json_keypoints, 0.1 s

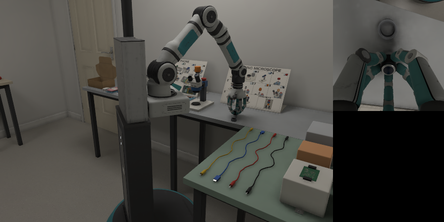R 572 125 802, 0 0 -100, 9 100 -1, 26, tips 0 -20 147, 19 -6 147, 12 17 147, -12 17 147, -20 -7 147. Base. Camera -276 -1143 1336, 28 90 -34, 95 -30 -2
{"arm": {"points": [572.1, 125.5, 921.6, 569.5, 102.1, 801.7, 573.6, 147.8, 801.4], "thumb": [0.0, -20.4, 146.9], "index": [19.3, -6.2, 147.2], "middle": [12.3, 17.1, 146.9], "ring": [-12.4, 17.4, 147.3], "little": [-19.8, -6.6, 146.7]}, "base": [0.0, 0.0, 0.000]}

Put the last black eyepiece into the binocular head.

{"arm": {"points": [572.1, 125.6, 921.4, 570.3, 110.7, 801.5, 572.9, 139.4, 801.4], "thumb": [0.0, -1.4, 134.9], "index": [-8.7, 2.8, 128.2], "middle": [-3.7, -5.9, 128.9], "ring": [4.6, -5.6, 128.3], "little": [7.2, 2.4, 128.7]}}
